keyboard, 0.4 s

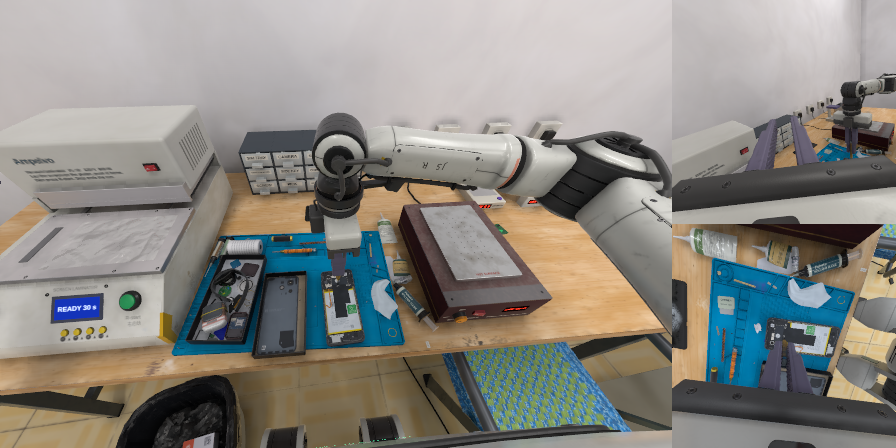R 4 387 257, 0 100 0, 12 1 -99, 9. L -370 125 195, 62 -1 79, 79 0 -62, 24. Base. Head -5 46. Camera 480, 0 72 70, 100 0 0

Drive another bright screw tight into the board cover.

R> a1 r3 q7 x9
